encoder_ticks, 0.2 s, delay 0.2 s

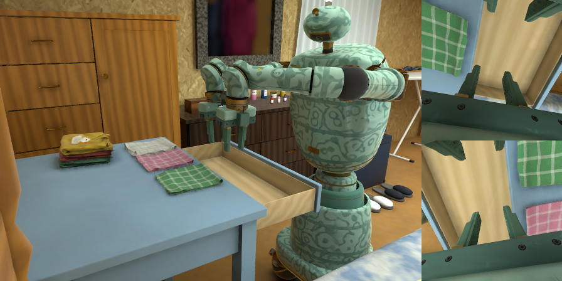R joints 106 2 -80 55 126 -116 1, 626 0 906, 0 9 -100, 100 0 0, 41. L joints 112 19 -92 68 133 -107 -7, 631 99 906, 0 -8 -100, -100 1 0, 40. Torso joints 192. Base. Camera 1146 840 1204, -48 -82 -30, -86 51 -1
3250,2075,1139,2675,3484,726,2064,41,3321,2261,996,2818,3558,830,1963,40,192,0,0,2048

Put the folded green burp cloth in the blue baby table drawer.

3250,2076,1139,2677,3485,726,2065,41,3322,2261,996,2820,3558,830,1964,40,192,31,12,2048
